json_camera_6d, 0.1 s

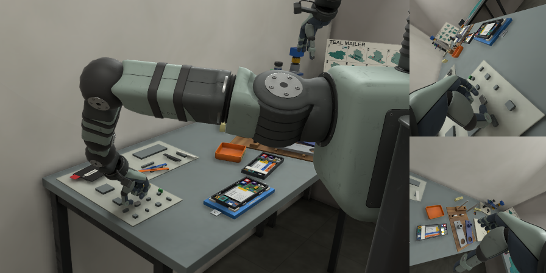R 278 -231 1161, -5 92 38, -9 -38 92, 81, tips 13 -10 103, 18 89 104, 3 90 105, -11 90 102. L -183 173 1131, -5 92 38, -61 28 -74, 14, tips 14 -21 91, 14 -58 92, 6 -36 62, -8 -34 56. Base. Camera 618, 5 -92 -38
{"right": {"position": [0.278, -0.231, 1.161], "rotation": [-0.995, -0.012, -0.100, -0.088, -0.383, 0.919], "gripper": 0.081, "thumb": [0.013, -0.010, 0.103], "index": [0.018, 0.089, 0.104], "middle": [0.003, 0.090, 0.105], "ring": [-0.011, 0.090, 0.102]}, "left": {"position": [-0.183, 0.173, 1.131], "rotation": [0.793, 0.267, -0.547, -0.607, 0.280, -0.743], "gripper": 0.014, "thumb": [0.014, -0.021, 0.091], "index": [0.014, -0.058, 0.092], "middle": [0.006, -0.036, 0.062], "ring": [-0.008, -0.034, 0.056]}, "base": [0.000, 0.000, 0.000]}

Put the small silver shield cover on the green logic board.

{"right": {"position": [0.278, -0.231, 1.161], "rotation": [-0.995, -0.011, -0.100, -0.088, -0.383, 0.920], "gripper": 0.081, "thumb": [0.013, -0.010, 0.103], "index": [0.018, 0.089, 0.104], "middle": [0.003, 0.090, 0.105], "ring": [-0.011, 0.090, 0.102]}, "left": {"position": [-0.182, 0.173, 1.132], "rotation": [0.793, 0.267, -0.547, -0.607, 0.280, -0.743], "gripper": 0.014, "thumb": [0.014, -0.021, 0.091], "index": [0.014, -0.058, 0.092], "middle": [0.006, -0.036, 0.062], "ring": [-0.008, -0.034, 0.055]}, "base": [0.000, 0.000, 0.000]}
